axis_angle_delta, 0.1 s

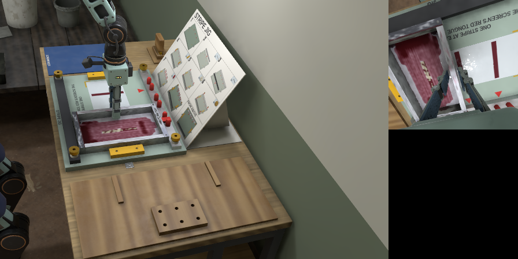R 475 -45 44, 0 0 -100, -1 100 0, 28. Base. Camera 251 -1200 943, 31 71 -63, 94 -31 12

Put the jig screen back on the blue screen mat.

position: 0.0 0.0 0.0; rotation: -0.12 -0.99 0.07 0.1; gripper: 0.1
base: 0.0 0.0 0.0
